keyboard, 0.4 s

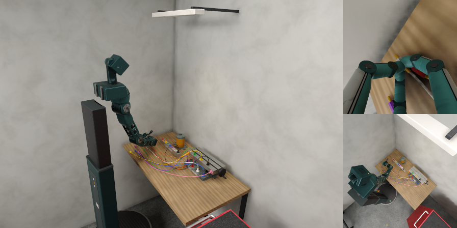R -281 1067 1911, -45 65 62, 38 76 -52, 0, tips 0 1 144, 9 5 150, -10 6 149. Base. Camera 1940, 1 37 93, 100 -2 0

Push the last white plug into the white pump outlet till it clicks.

> d33 r45 s16 k4 q3 l8 z40
